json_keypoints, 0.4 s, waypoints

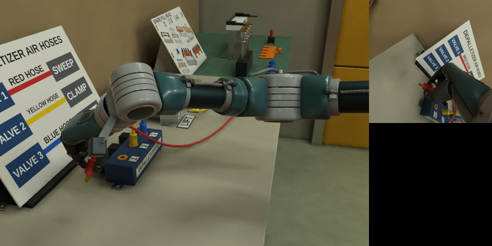R 736 -172 958, 6 -34 -94, 98 -17 12, 6, tips 16 31 124, 16 59 126, 7 45 63, -10 43 56, -22 41 51. Base. Camera 484 447 1332, 10 -91 -41, -99 -10 -1
{"arm": {"points": [729.0, -130.7, 1070.4, 723.4, -169.7, 956.3, 748.5, -174.1, 959.5], "thumb": [16.4, 31.2, 124.2], "index": [15.6, 58.6, 125.8], "middle": [6.7, 45.2, 62.7], "ring": [-10.1, 42.7, 55.9], "little": [-21.8, 41.5, 51.2]}, "base": [0.0, 0.0, 0.000]}

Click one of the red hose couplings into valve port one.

{"arm": {"points": [715.6, -168.4, 1040.9, 710.1, -255.8, 958.2, 730.1, -256.1, 959.6], "thumb": [17.6, 45.0, 120.2], "index": [17.9, 45.4, 121.5], "middle": [6.6, 45.3, 62.7], "ring": [-10.5, 42.2, 56.1], "little": [-21.1, 40.6, 51.9]}}
